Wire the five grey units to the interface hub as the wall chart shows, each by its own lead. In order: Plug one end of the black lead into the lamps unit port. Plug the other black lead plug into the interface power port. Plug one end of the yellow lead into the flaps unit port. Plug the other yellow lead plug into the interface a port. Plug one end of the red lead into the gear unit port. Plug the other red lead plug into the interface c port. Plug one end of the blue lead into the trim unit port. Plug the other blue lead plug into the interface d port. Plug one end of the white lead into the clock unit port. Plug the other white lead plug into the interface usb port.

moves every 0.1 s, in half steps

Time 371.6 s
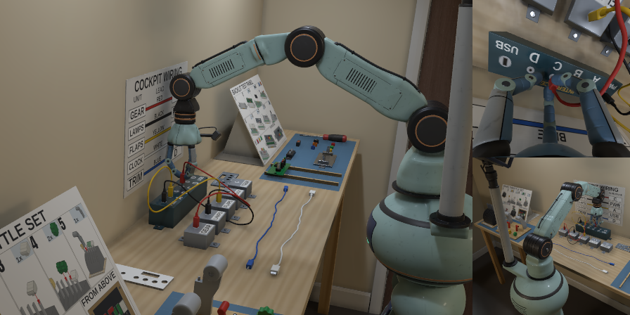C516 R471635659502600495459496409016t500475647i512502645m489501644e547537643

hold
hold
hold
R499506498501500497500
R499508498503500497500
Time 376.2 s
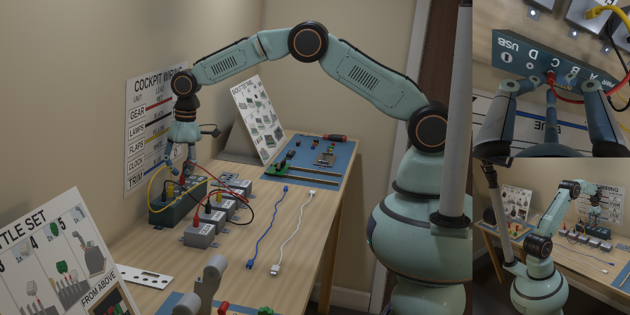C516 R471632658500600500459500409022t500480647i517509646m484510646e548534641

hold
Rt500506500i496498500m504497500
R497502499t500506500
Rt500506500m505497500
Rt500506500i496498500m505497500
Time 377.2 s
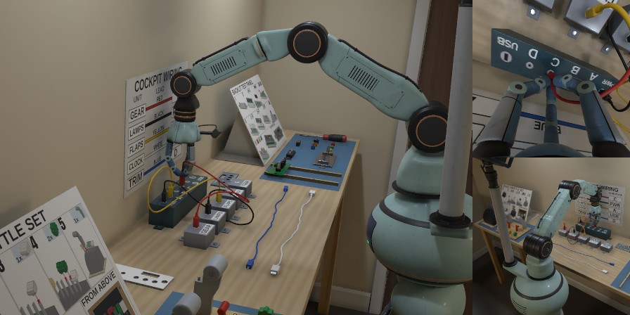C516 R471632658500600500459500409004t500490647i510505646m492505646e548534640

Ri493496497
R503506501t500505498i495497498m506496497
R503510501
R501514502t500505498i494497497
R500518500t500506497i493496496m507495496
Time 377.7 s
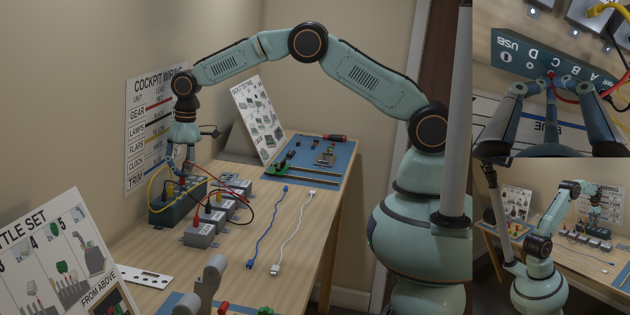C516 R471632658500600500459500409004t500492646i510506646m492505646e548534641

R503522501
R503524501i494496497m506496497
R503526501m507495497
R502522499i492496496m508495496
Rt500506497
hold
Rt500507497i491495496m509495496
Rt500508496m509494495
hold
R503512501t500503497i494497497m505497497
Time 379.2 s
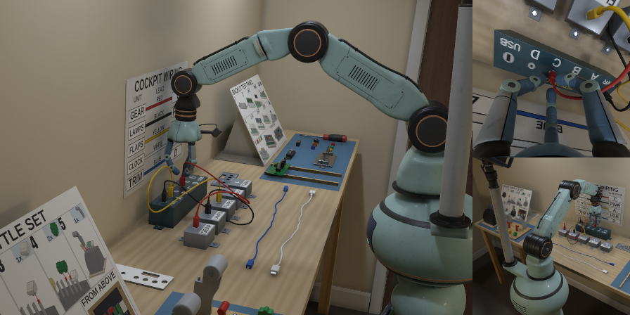C516 R471631659500600500459500409020t500481647i515509646m485509646e549534641

Ri501501500
R500496500
R500498500
hold
hold
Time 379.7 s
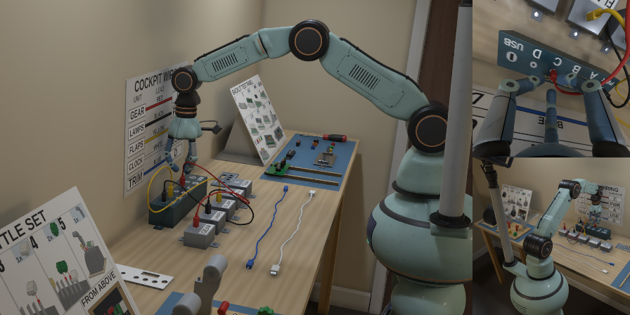C516 R471629659500600500459500409023t500480647i516510646m483510647e549533641

hold
R512486519498506501500
R522474532496514501500
R522472522494524500500
R516480498492534501500
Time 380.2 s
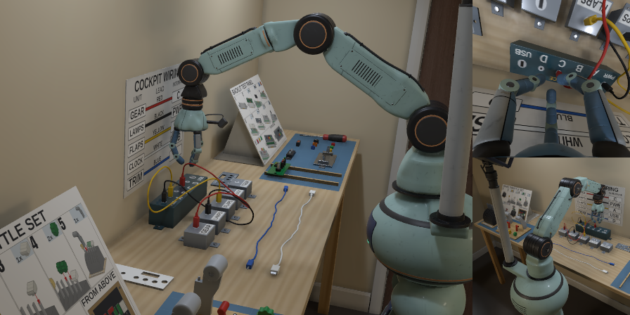C516 R474625663499600497450497413023t500480647i516510646m483510647e552529644

R512486482491536499500
R513486478489536500500
R514488477489536500500
R518488475488538498500
R519492471488538498500
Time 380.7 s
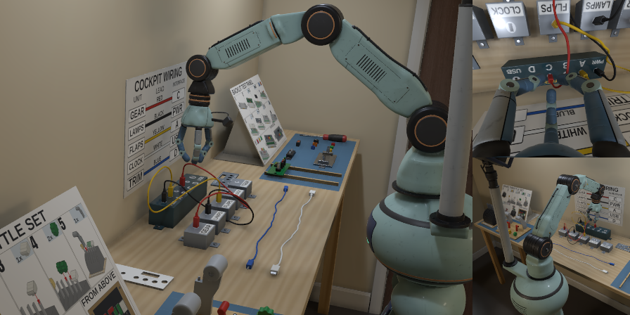C516 R479621656496599488421489439023t500480647i516510646m483510647e556523643

R520492468490536497500
R521492466490536496500
R521492466488536496500
R523494465487536494500
R524494463487536494500
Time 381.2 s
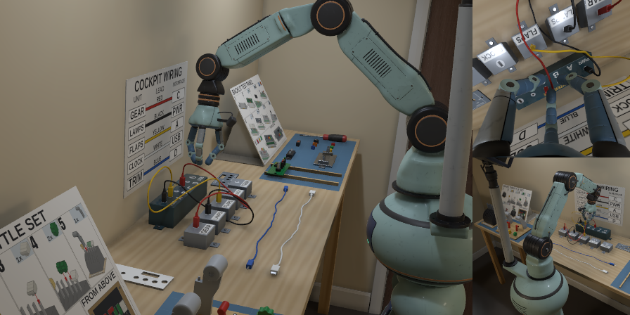C516 R485619647494598479405488471023t500480647i516510646m483510647e561516641

R526496462489536494500
R525498460489534494500
R526498457486536493500
R527498459486536493500
R527498459488536492500
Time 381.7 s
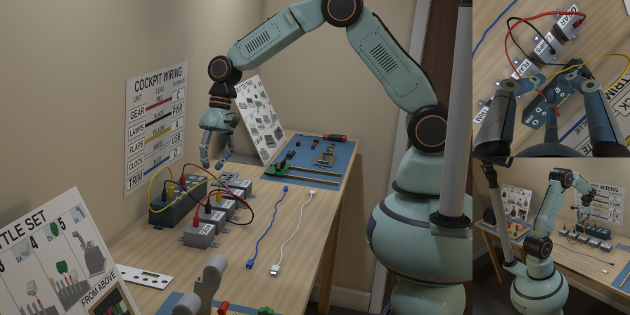C516 R491618635491595471400492506023t500480647i516510646m483510647e567510638

R526498457487534490500
R527498455486534491500
R528500457486534491500
R528500457487534488500
R528500457487532488500
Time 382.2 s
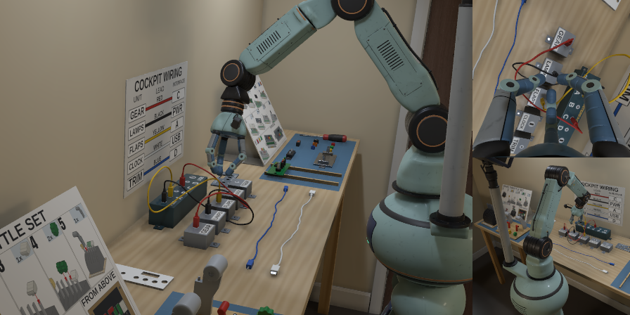C516 R499618623489592463407504538023t500480647i516510646m483510647e571506634

R528500457487532488500
R528502457487532488500
R526502457486534486500
R526502457486532486500
R526504457486532486500
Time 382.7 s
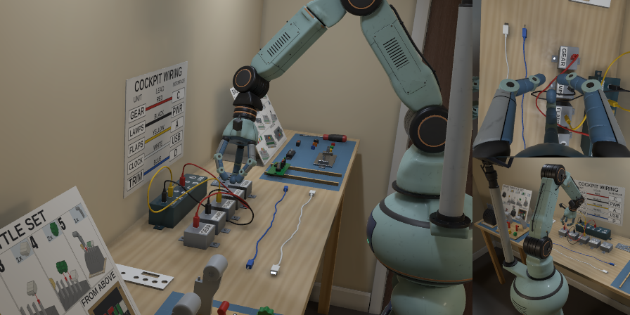C516 R506619611487588455425520562023t500480647i516510646m483510647e575502631

R527504459485532484500
R525506460485532484500
R525508460485532484500
R524510463485530484500
R524512463483530483500
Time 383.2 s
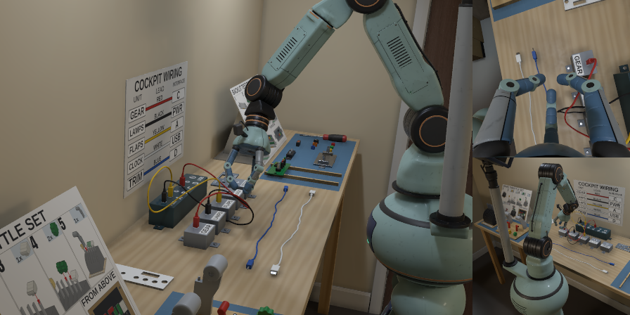C516 R513621600485584447450540577023t500480647i516510646m483510647e577501629

R523514465484530483500
R520518468484530483500
R520522468484530481500
R519524471484530481500
R517528474484530481500
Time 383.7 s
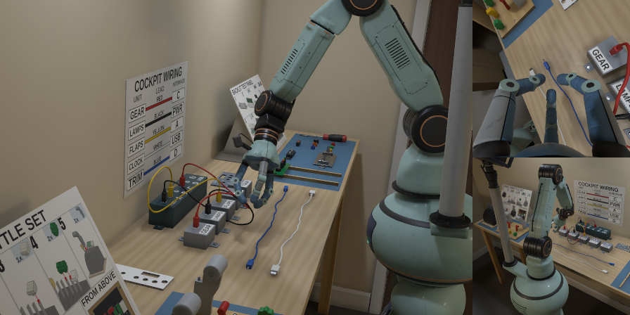C516 R518626591483578440482557580023t500480647i516510646m483510647e575503627

R516532474484528481500
R514536477484528481500
R512538482486526480500
R511538485486524482500
R508534488488520486500
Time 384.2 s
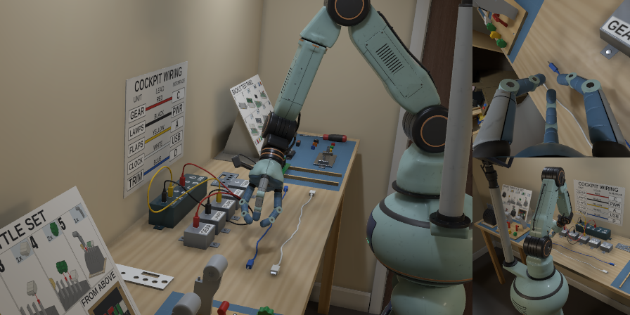C516 R521636585481572434512569572023t500480647i516510646m483510647e567509626

R507526491491514488500
R504516494494508491500
hold
R500502500499502498500
R500502500500502500500
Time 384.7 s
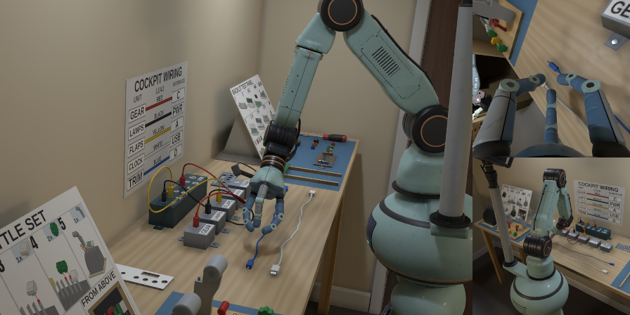C516 R522639584481571432520570568023t500480647i516510646m483510647e563512627

hold
hold
hold
R494520481
R490540459500498500500
R489548451
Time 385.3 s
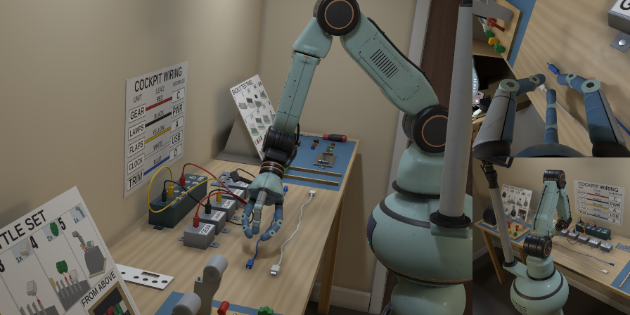C516 R521642581481571432520570568023t500480647i516510646m483510647e559516624

R488546453500498500500
R492540464
R496532478
R497526488
R497520497
